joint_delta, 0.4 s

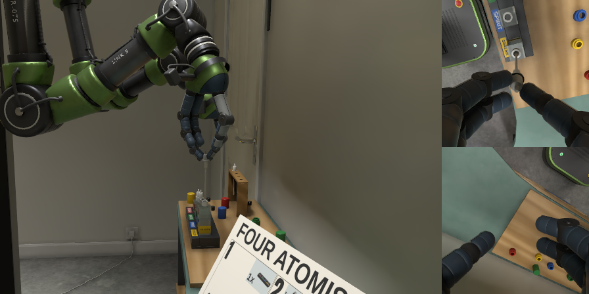R joints 12 -4 132 -26 -96 -147, 421 -340 1138, 0 0 -100, -57 82 0, 38, tips 0 -28 145, 12 27 147, -12 27 147. L joints -45 9 104 -16 -76 -157, 449 -105 1070, 0 1 -100, 94 -35 0, 6, tips 0 13 145, 12 -11 147, -12 -10 146. Torso joints 816. Base. Camera 330 -1088 1251, 16 97 -16, 99 -15 3

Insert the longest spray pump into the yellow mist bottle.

R500500500500500500501t500500500i500500500m500500500 L499496485497516505498t500498499i500501500m500500500 B500500500
